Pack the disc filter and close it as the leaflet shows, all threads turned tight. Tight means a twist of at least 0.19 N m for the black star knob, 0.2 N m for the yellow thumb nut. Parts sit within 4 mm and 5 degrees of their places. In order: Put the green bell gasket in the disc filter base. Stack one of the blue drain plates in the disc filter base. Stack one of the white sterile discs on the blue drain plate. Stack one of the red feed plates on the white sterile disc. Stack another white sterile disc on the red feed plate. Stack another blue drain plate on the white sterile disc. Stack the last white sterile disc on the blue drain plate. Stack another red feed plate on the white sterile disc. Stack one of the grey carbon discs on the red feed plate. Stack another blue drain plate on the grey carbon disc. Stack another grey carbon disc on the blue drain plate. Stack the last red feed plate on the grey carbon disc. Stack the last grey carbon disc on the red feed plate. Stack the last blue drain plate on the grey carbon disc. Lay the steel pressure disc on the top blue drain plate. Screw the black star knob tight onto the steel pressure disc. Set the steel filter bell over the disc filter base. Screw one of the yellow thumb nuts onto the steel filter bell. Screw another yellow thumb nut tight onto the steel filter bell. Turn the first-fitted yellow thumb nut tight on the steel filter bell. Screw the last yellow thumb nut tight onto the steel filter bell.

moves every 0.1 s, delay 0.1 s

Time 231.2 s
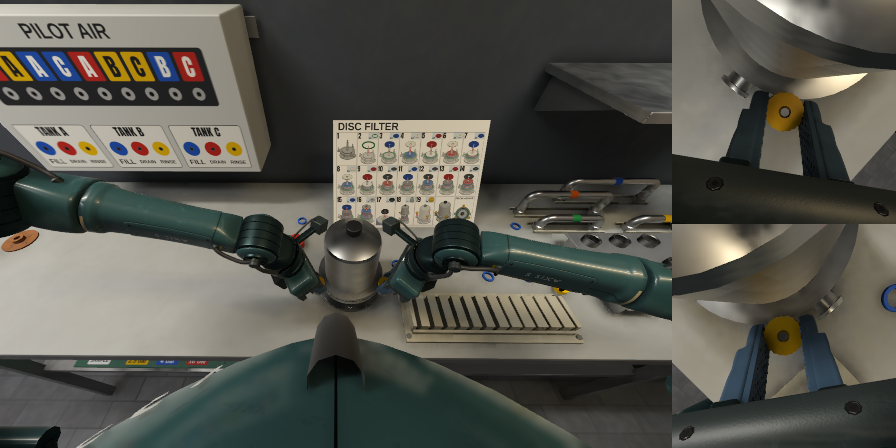C547 R525622322467592521554500584025e614568285 L490622323534592519549500413025e403543305 E500547

R500499500500514500500
R500499500500516500500
R500499500500516500500
R500499500501513501500
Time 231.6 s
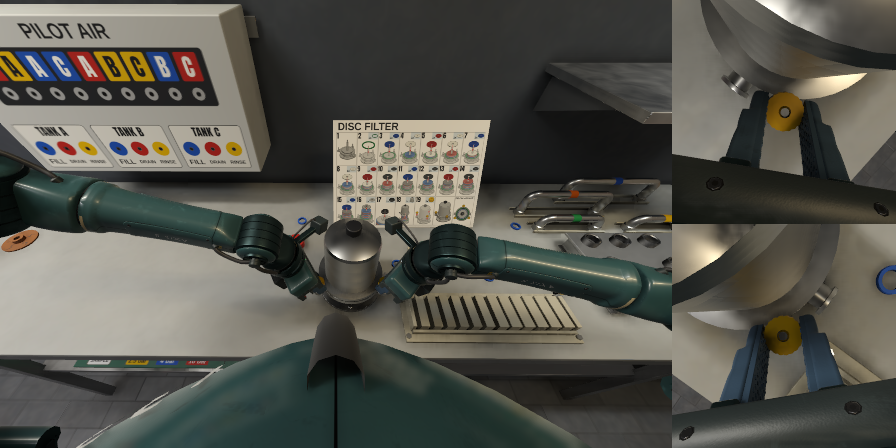C547 R525622322472592526568500573025e613570285 L490622323534592519548500413025e402543305 E500547

R500499500501508501500
R500499500500505500500
hold
hold
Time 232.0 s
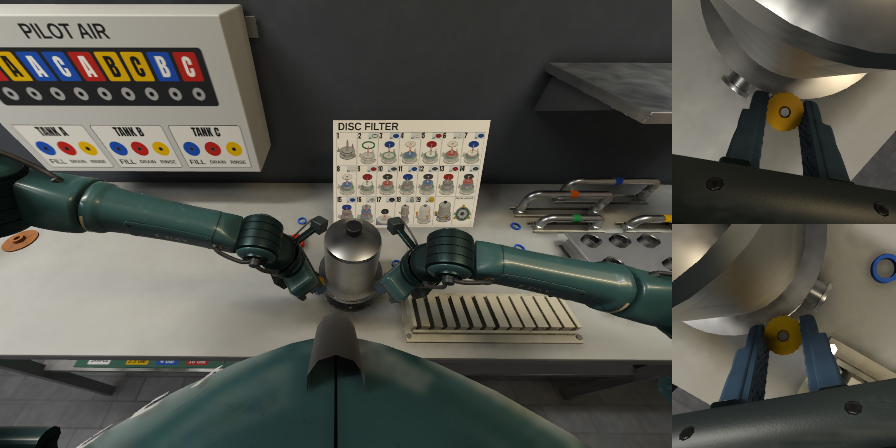C547 R525622322474592529575500567025e612572285 L490622323534592519548500412025e402543305 E500547

R500499500500501500511 L500500500500501500511
hold
hold
L500500500500501500500
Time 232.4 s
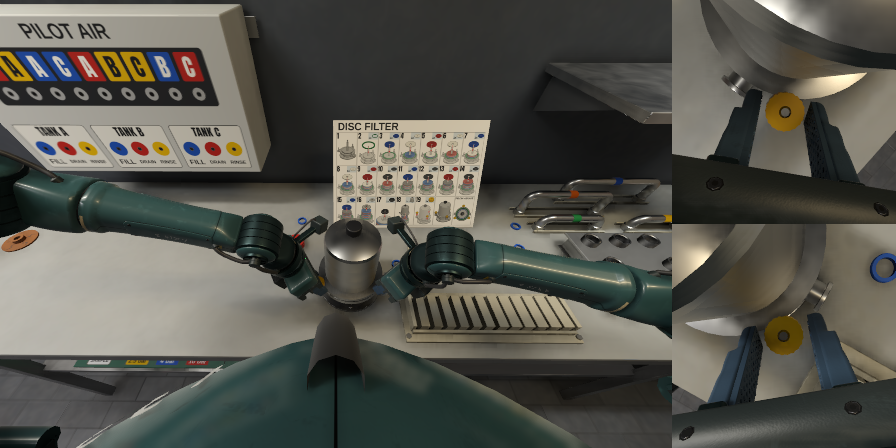C547 R525622323474592529575500566036e612572286 L490622323534592519548500412036e403543305 E500547

R501500500500500500500 L500499499
R503494498500495500500e505491500 L497493498e498492499
R505485497500489500500 L495486497500499500500
R509473495500486500500 L492475496500498500500
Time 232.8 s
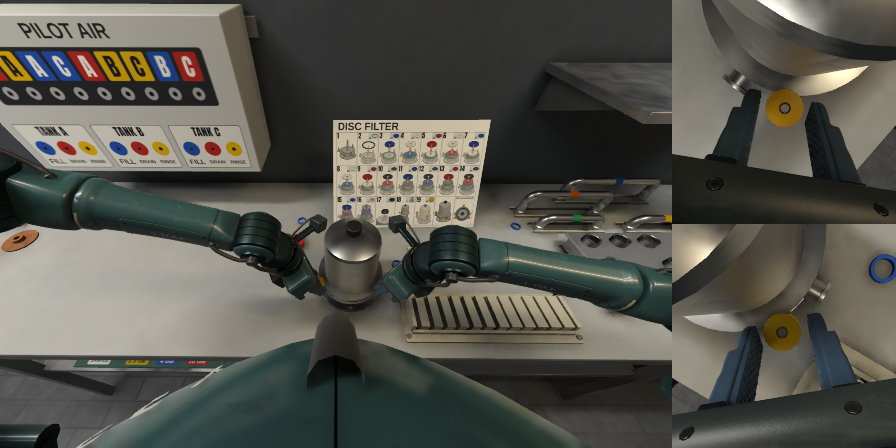C547 R526620322473592528572500570036e613570285 L489620323535592519547500412036e402542305 E500547

R513466495500486500510 L487466495500497500524
R525471497500486500500 L477462496500496500500
R538482499500485500500 L466467498500494500500
R550493502500482500500 L455472500500491500500e462484462
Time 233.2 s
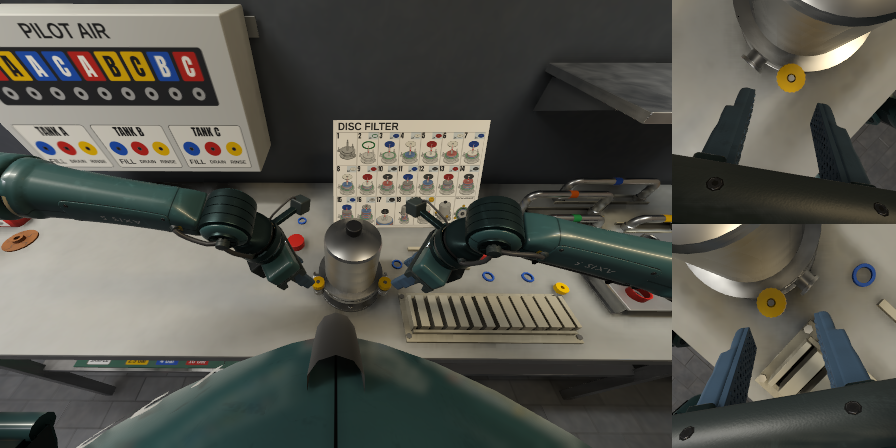C547 R535608321467592522556500583046e620561281 L482606321534592521552500415049e395534299 E500547

R557502504500480499500 L447477501500489500500e459488453
R561506505500478499500 L442479502500487500500
R561507504499477500500 L441480502500487500500
R562507504499477500500 L440480502501487500500
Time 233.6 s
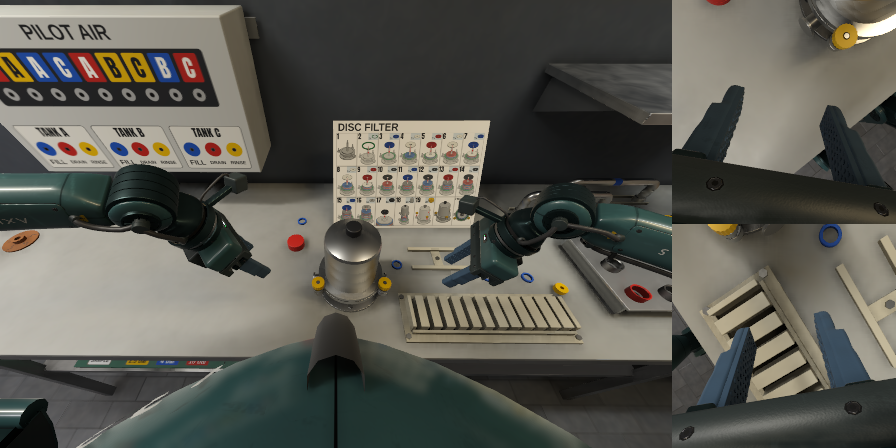C547 R559609323463592512529500596046e631551265 L459596321530592526566500425060e378530280 E500547

R561506504500477500500 L442480502501488500500
R561506504500477499500 L442480502500488500500
R561507504500477499500 L441480502500487500500
R563507504500477499500 L440480502500487500500
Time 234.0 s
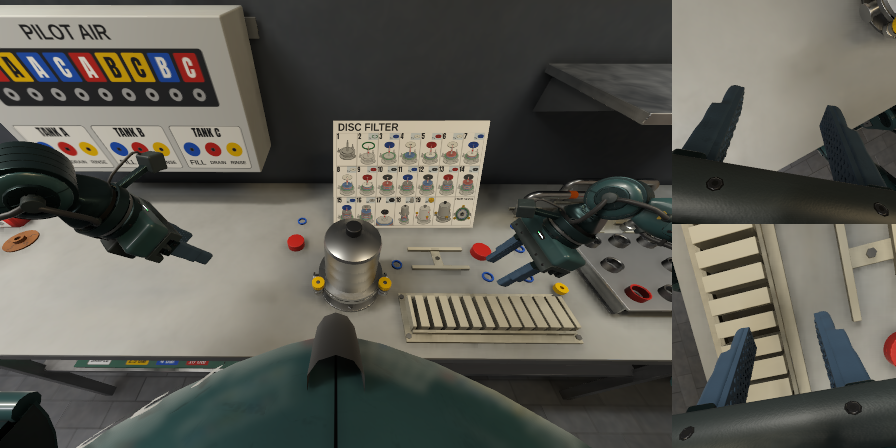C547 R585612325461592499497500600046e633547257 L434587321526591532578500438060e367535254 E500547

R562507504500477500500 L442480502500487501500
R561507504500477500500 L444481502500488501500
R562507505500477499500 L447482502500489500500e502513477
R561507505500477499500 L460486501500492500500
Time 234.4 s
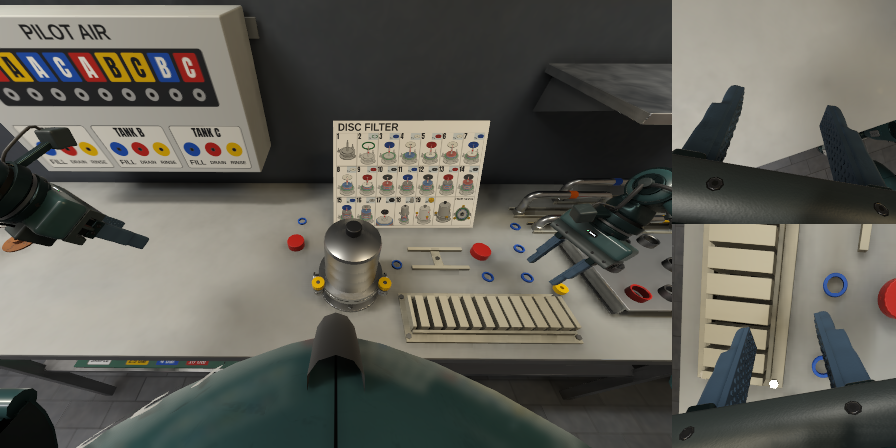C547 R612615327462592486465499594046e632549260 L410579321520591537588500453060e366540237 E500547

R556509504500478499500e489509527 L476492501500494500500
R545515502500482499500e489507527 L489497501
R533521500500486498500
R516527498500492498500
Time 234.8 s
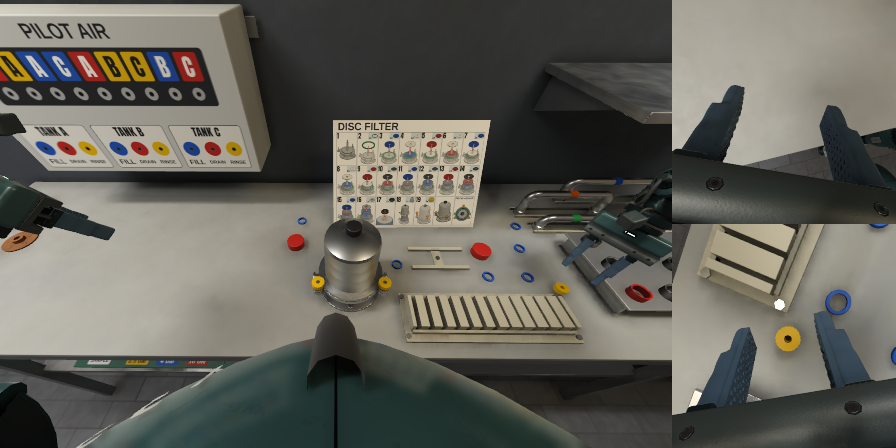C547 R633619329467592477440499580046e628552270 L401575321518591538591500459060e366543232 E500547

R504530497500496499500
R498525497
R498516498500499499500
R498507499 L500500500
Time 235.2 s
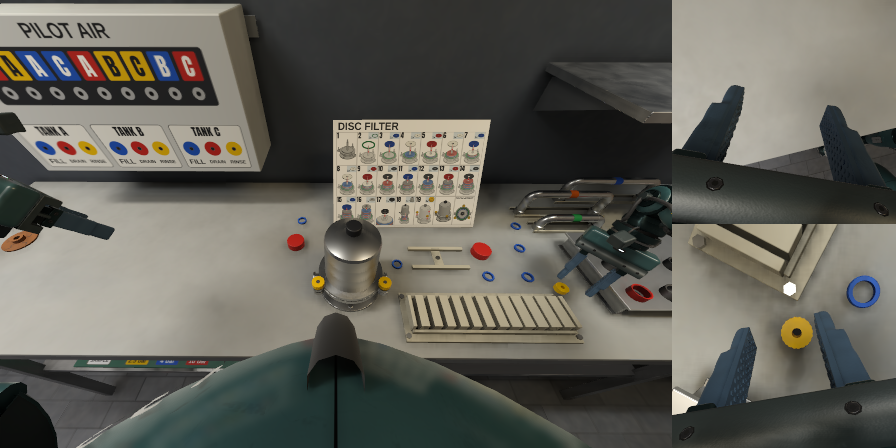C547 R635630327469592475436499577046e626557274 L401575321517591538591500459060e366543232 E500547

hold
hold
hold
R500509505500500500496
R500517509
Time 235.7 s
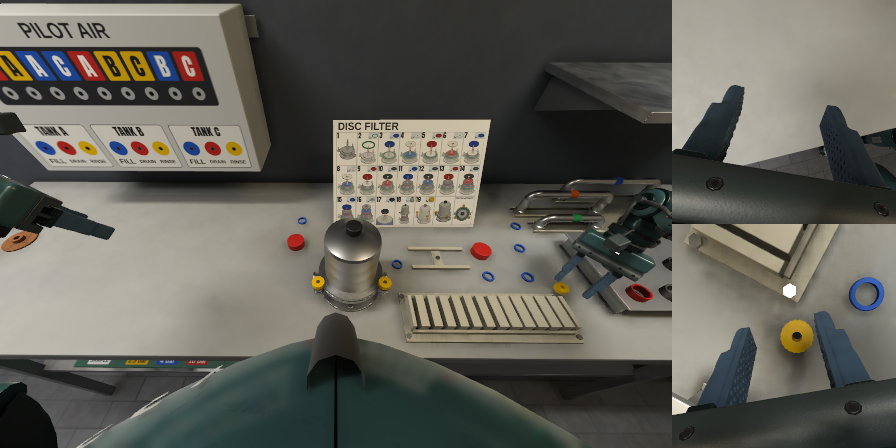C547 R635631327470592475436500576046e625557274 L401575321517591538591500459060e366543233 E500547

R500518507
R500514503500500500460
R500507500500500500460
R500502500500500500466
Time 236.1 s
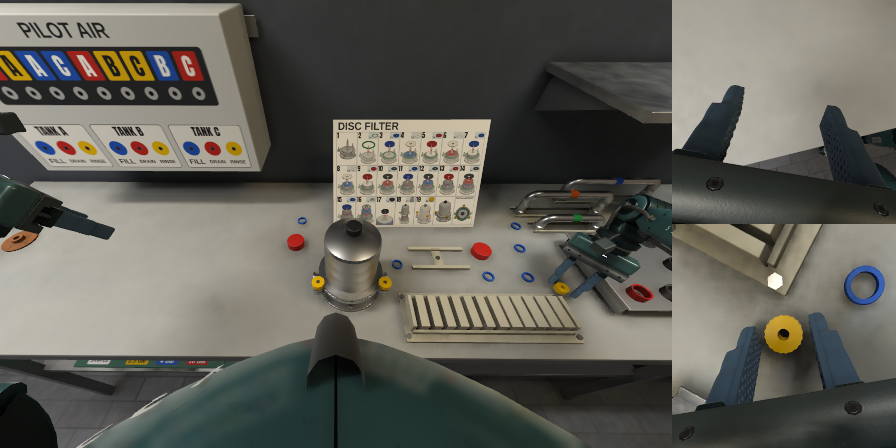C547 R635638330470592475436500576034e621561280 L401575321517591538591500459060e366543232 E500547

hold
hold
hold
R500490500
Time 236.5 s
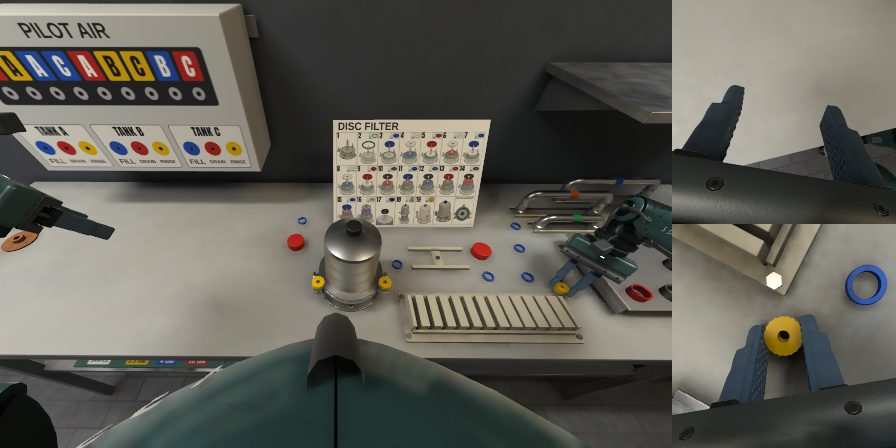C547 R635638330470592475435500576026e621561280 L401575321517591538591500459060e366543233 E500547

R498479500
R487471503500497500500
R473470507500493500500
R457476511500488500500
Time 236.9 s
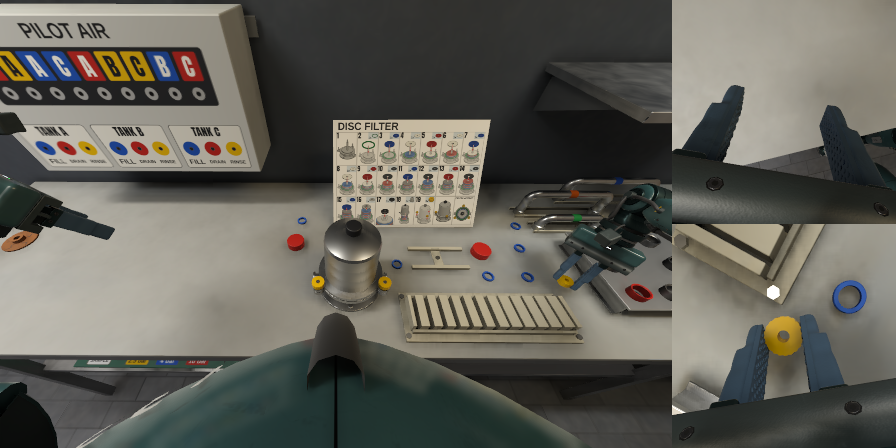C547 R631629331471592474433500574026e624558277 L401575321517591538591500459060e366543233 E500547

R445483514500485500500
R440488515499484500500
R438489516499484501500
R439490515500484501500
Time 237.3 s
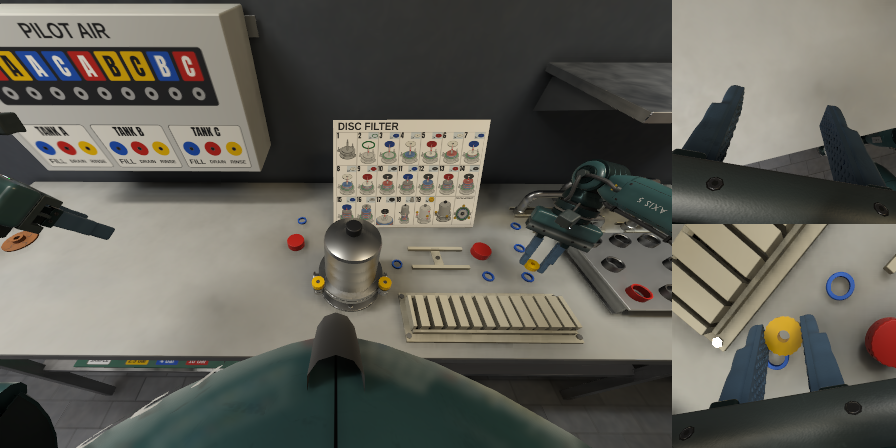C547 R608622336478592468419501558026e623556279 L401575321517591538591500459060e366543233 E500547

R438489515500484500500
R438489515500483500500
R437488516500483501500
R438489516500484500500
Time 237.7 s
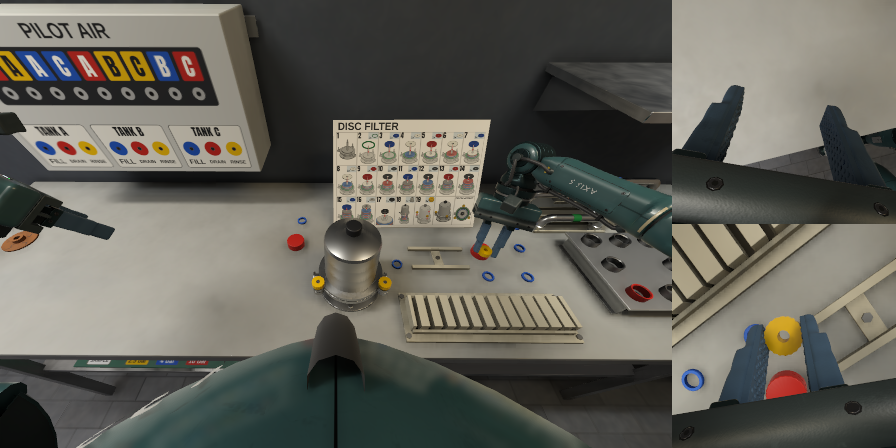C547 R582617342486592464407500536026e615558289 L401575321517591538591500459060e366543233 E500547

R438489516500484500500e463497534
R438489515500483500500
R438489515500483501500
R438489515500484501500e449489531
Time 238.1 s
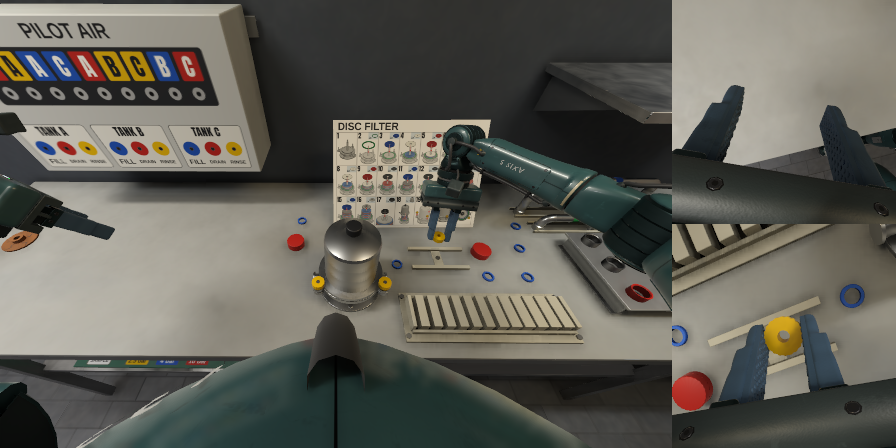C547 R555612348495592461401500512026e599557303 L401575321517591538591500459060e366543233 E500547

R439489515500484500500e445485527
R439488515501484500500
R439489515501484500500
R442492514501485500500
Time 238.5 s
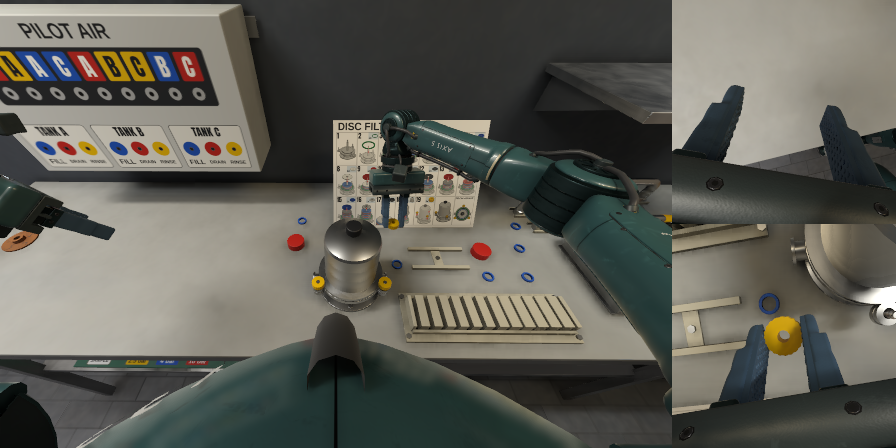C547 R532608353503592461400500491026e576552315 L401576321517591538591500459060e366543232 E500547

R449499512500486500500
R462510509500489500500
R476519507500493500500
R489521504
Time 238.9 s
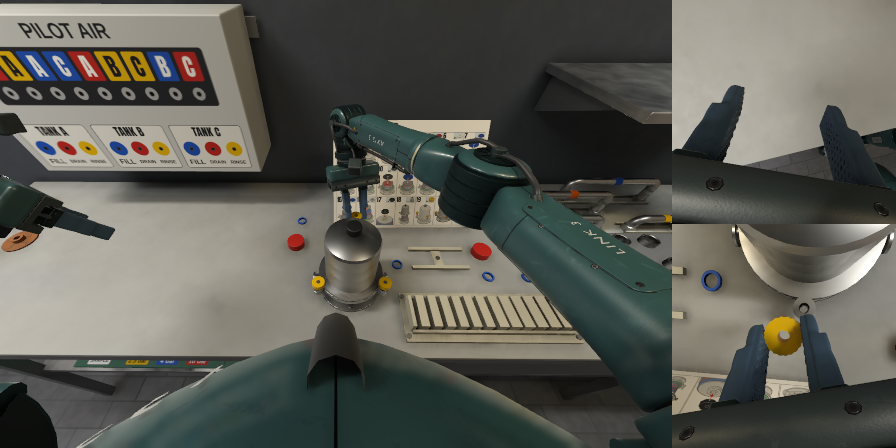C547 R510609359512592462405500470026e546550316 L401576321517591538591500459060e366543233 E500547

R497518501
R500510501501500500500
R500504500
hold
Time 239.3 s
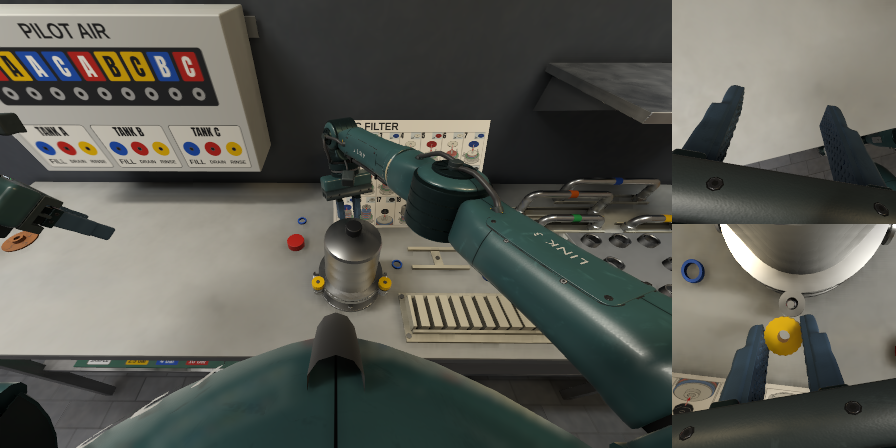C547 R507615359512592463405500469026e534552313 L401575321517591538591500459060e366543232 E500547

hold
R500501497
R500502492
R500504487
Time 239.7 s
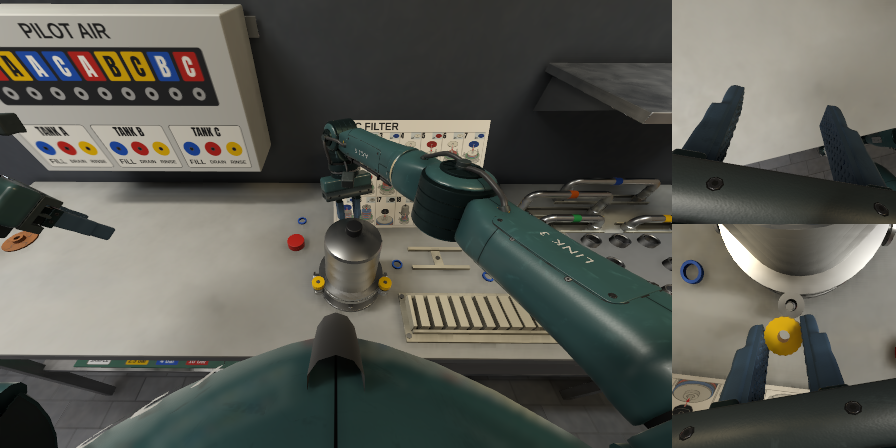C547 R508615358512592463405500469026e536552314 L401576321517591538591500459060e366543233 E500547

R500506486
R499507490
R499508496
R500510499
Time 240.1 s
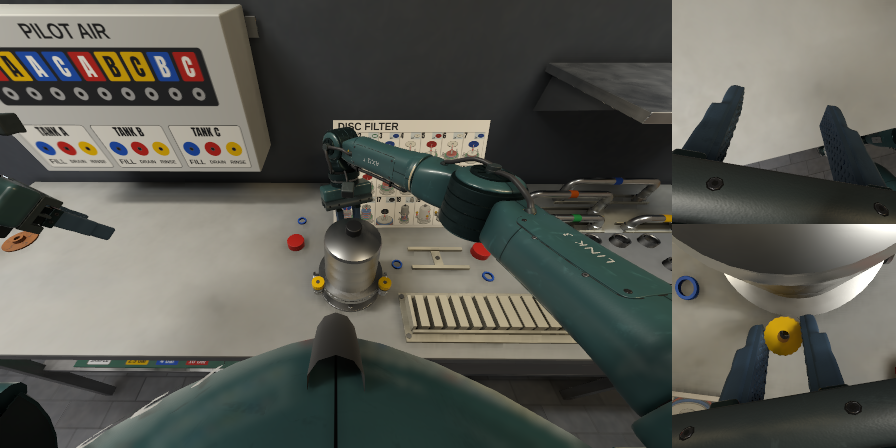C547 R507618353512592463405500469026e547555316 L401575321517591538591500459060e366543233 E500547

R500511500500502500500
R500508500500508500500
R500504501500514500500
R500502501500517500500
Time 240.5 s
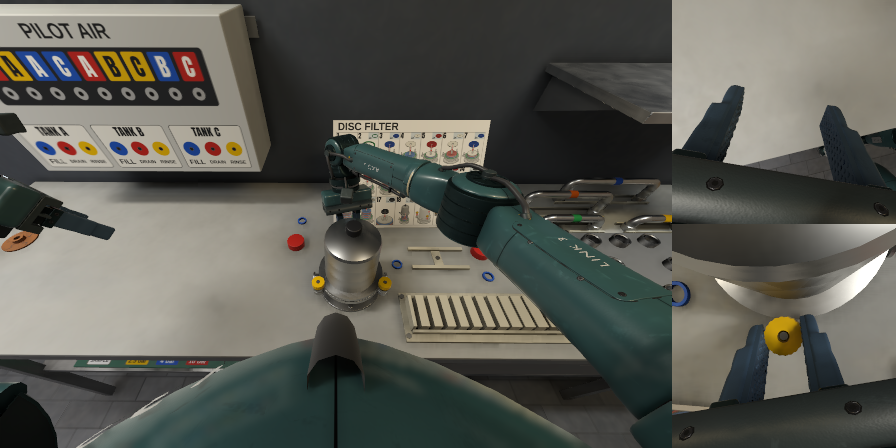C547 R507621353509592462403500476026e547557315 L401575321517591538591500459060e366543233 E500547

R500502501500517500500
R500502501500513500500
R500502501501509500500
R500502501501505500500
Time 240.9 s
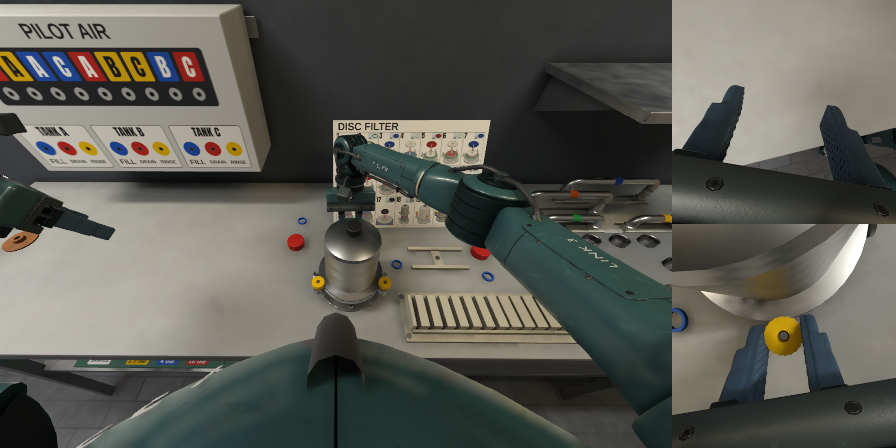C547 R507621353501592461400500497026e550558315 L401575321517591538591500459060e366543233 E500547

hold
hold
R497502494500500500510
R495503489500500500505
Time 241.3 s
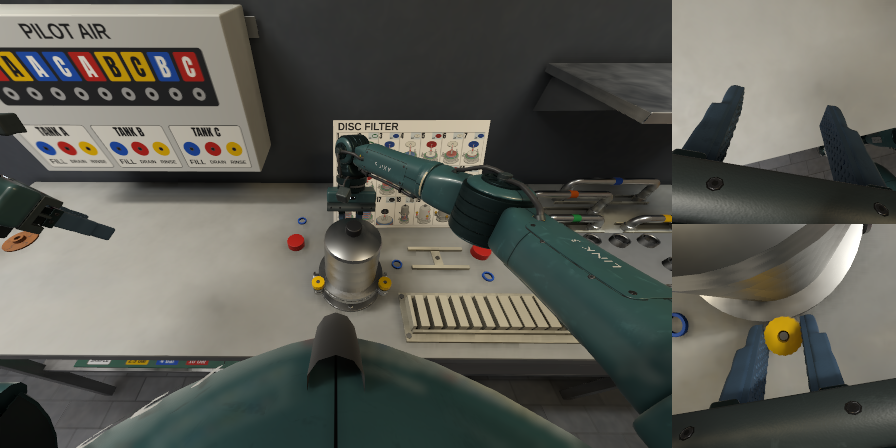C547 R507621353500592461400500500026e552558315 L401575321517591538591500459060e366543233 E500547

R500503489
R509500498
R507500511
R503500520
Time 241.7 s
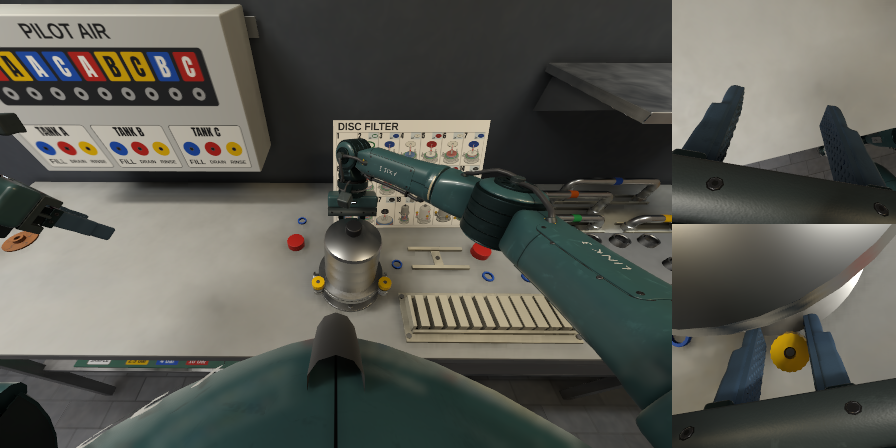C547 R508622351500592461400499500032e556559315 L401575321517591538591500459060e366543233 E500547

R498500517
R493500506
R492500491
R497500481
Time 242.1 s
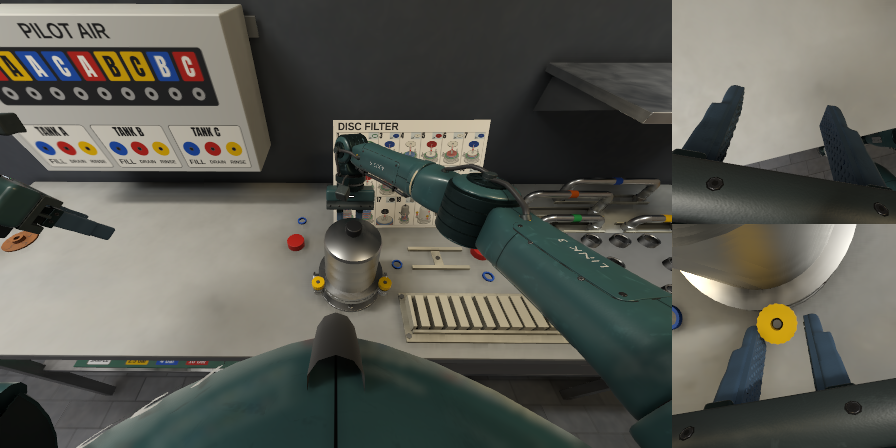C547 R506622355500592461400500500032e546558315 L401575321517591538591500459060e366543232 E500547

R502500482
R508499493
R507500510500500500500
R503500521
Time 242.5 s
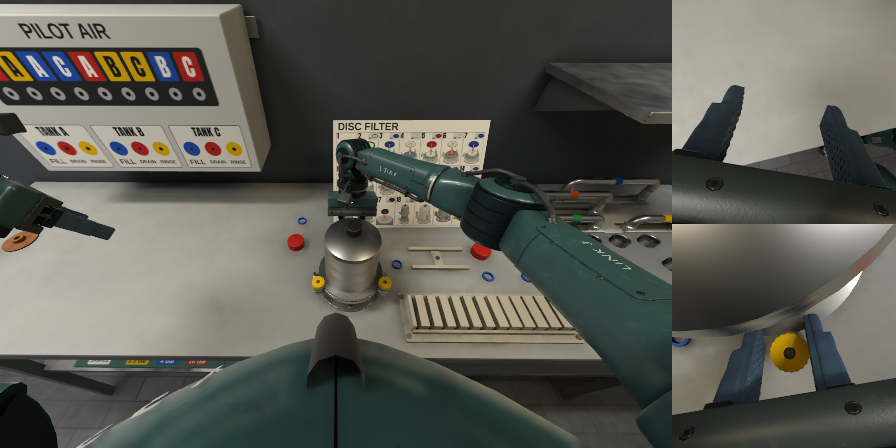C547 R508622351500592461400499500032e556559315 L401575321517591538591500459060e366543233 E500547

R498500517
R493500505
R493500490
R497500481
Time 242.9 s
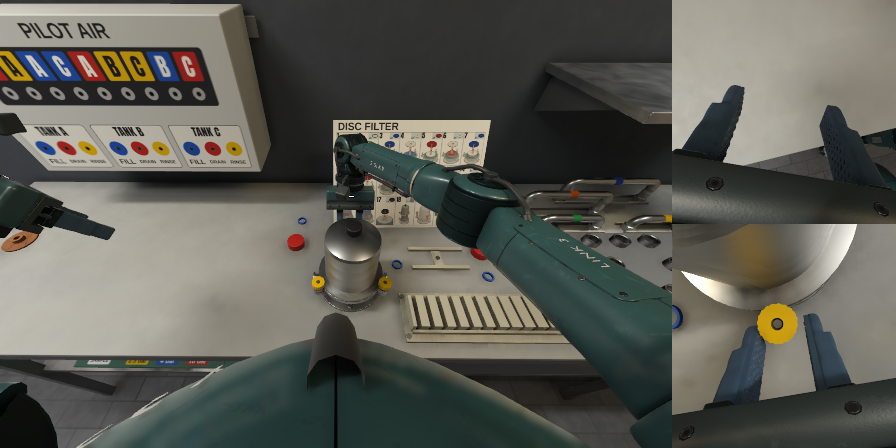C547 R507622355500592461400500500032e547558315 L401575321517591538591500459060e366543232 E500547

R503500483
R507500493
R507500510
R503500521
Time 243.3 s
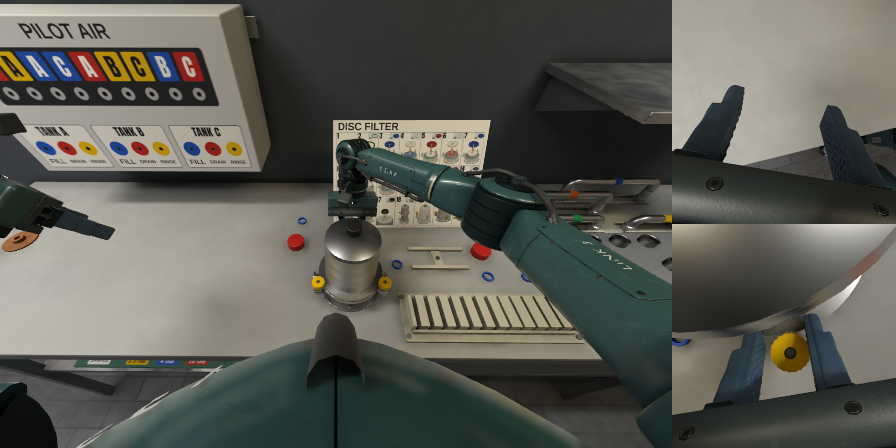C547 R508622350500592461400500500031e556559315 L401575321517591538591500459060e366543233 E500547

R498500517
R492499505
R492500490
R497500481
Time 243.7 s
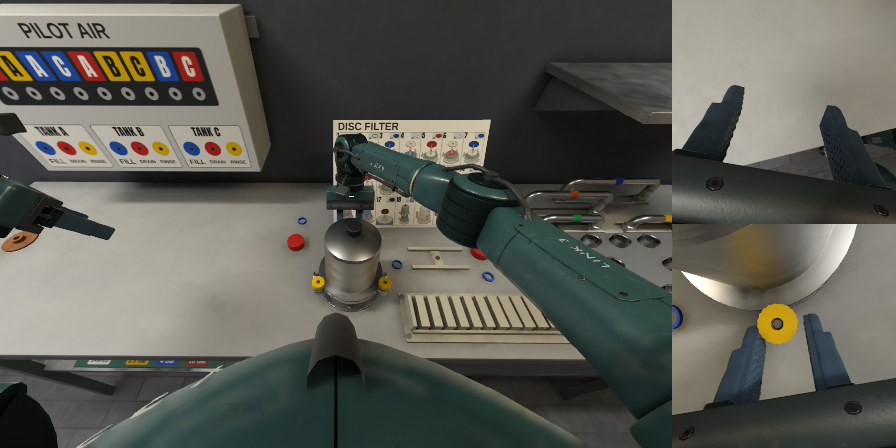C547 R507622355500592461400500500032e547558315 L401575321517591538591500459060e366543232 E500547

R502500482
R507500493
R507500510
R503500521
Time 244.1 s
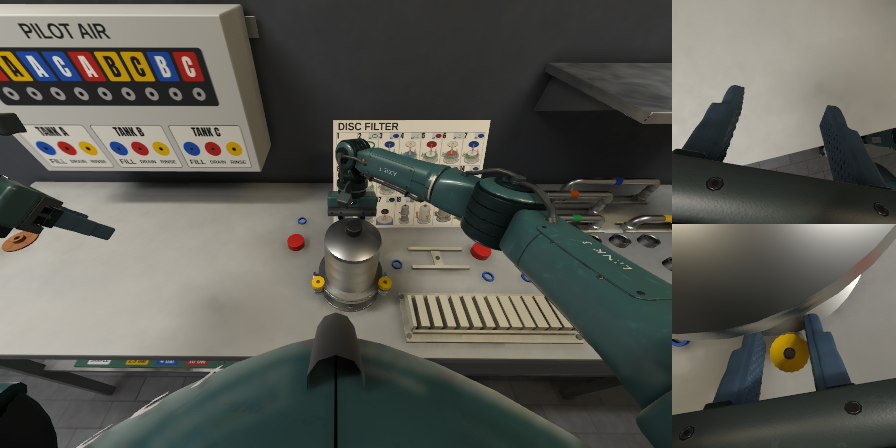C547 R508622351500592461400500500032e556559315 L401575321517591538591500459060e366543233 E500547

R498500517
R493500506
R492500490
R497500480
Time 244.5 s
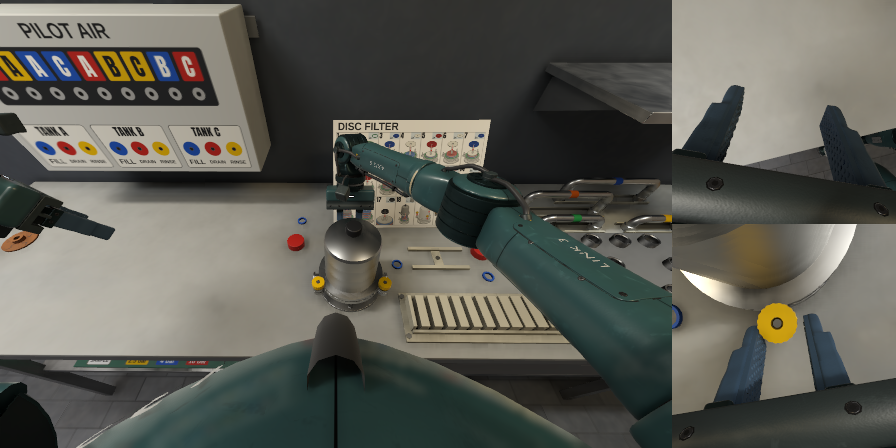C547 R506622355500592461400500500032e546558315 L401575321517591538591500459060e366543232 E500547

R502500482
R507500493
R507500510
R503500520
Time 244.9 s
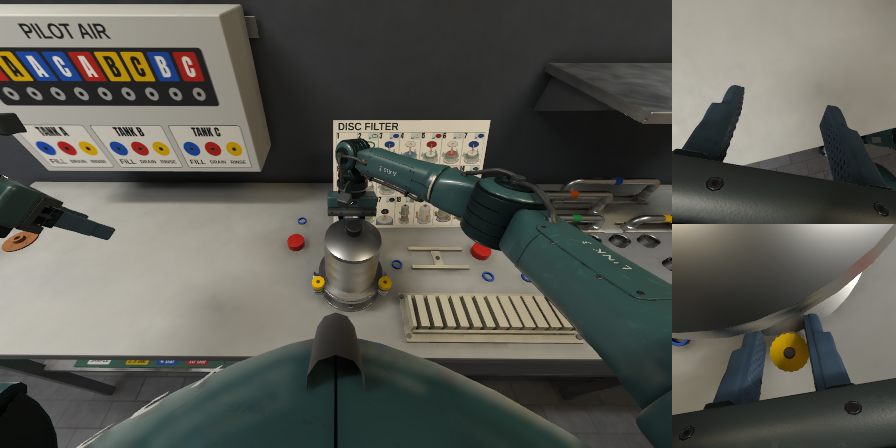C547 R508622351500592461400500500032e556559315 L401575321517591538591500459060e366543233 E500547

R498500517
R493500506
R492500491
R497500480
